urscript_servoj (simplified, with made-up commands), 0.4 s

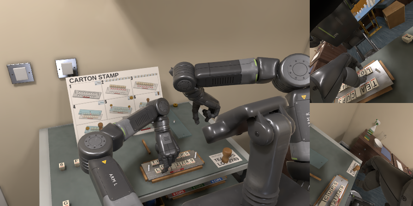R joints 150 12 -118 92 122 -112 149, 437 -118 220, 0 0 -100, 2 -100 0, 13, tips 16 27 125, 15 67 125, 6 44 74, -10 40 66, -22 39 59. L joints 104 13 -92 75 130 -107 -113, 429 32 46, -3 0 -100, 100 -1 -3, 8, tips 14 -31 124, 15 -64 125, 6 -45 63, -10 -43 55, -22 -41 51. Torso joints 186. Base. Camera -158 330 723, 78 -34 -52, -38 -93 4
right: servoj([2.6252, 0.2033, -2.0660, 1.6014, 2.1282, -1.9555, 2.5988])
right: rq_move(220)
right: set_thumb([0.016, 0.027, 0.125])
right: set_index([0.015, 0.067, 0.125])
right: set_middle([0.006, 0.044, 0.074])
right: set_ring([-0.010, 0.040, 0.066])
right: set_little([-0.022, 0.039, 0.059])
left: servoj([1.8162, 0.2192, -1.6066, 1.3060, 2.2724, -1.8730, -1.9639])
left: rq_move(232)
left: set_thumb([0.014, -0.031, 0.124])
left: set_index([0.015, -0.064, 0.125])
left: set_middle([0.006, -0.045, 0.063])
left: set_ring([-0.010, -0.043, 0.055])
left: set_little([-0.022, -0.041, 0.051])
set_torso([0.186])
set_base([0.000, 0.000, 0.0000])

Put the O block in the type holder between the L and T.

right: rq_move(221)
right: set_thumb([0.015, 0.027, 0.125])
right: set_index([0.015, 0.066, 0.125])
right: set_middle([0.006, 0.043, 0.073])
right: set_little([-0.021, 0.039, 0.059])
left: servoj([1.8035, 0.2192, -1.6095, 1.3077, 2.2608, -1.8650, -1.9683])
left: rq_move(255)
left: set_thumb([0.016, -0.041, 0.121])
left: set_index([0.016, -0.054, 0.122])
left: set_middle([0.006, -0.044, 0.063])
left: set_little([-0.021, -0.041, 0.051])
set_base([0.000, 0.000, -0.0002])
